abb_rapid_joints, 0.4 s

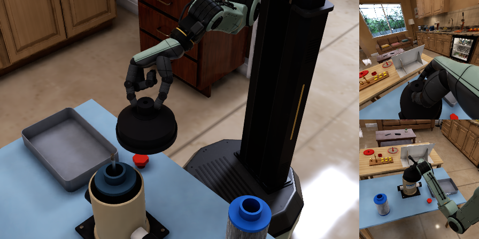R joints -38 1 120 -26 -72 84, 564 289 421, 40 56 -73, 82 -57 1, 21, tips 19 28 148, 20 83 150, 8 54 76, -13 52 68. Torso joints 842. Camera 904 1093 1155, -35 -65 -67, -88 47 1
MoveAbsJ [-37.7,1.4,119.6,-25.8,-72.3,84.0], vmax, fine, tool0;
g_MoveTo 21.4;
Set_thumb [18.9,28.3,148.0];
Set_index [19.8,83.3,149.6];
Set_middle [8.0,54.3,75.8];
Set_ring [-13.4,52.2,67.6];
Set_torso [842.4];

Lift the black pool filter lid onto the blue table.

MoveAbsJ [-44.3,-9.3,116.7,-35.9,-65.6,100.4], vmax, fine, tool0;
g_MoveTo 6.5;
Set_thumb [21.1,44.0,144.5];
Set_index [22.2,67.8,146.4];
Set_middle [8.0,53.9,76.0];
Set_ring [-13.4,52.3,67.6];
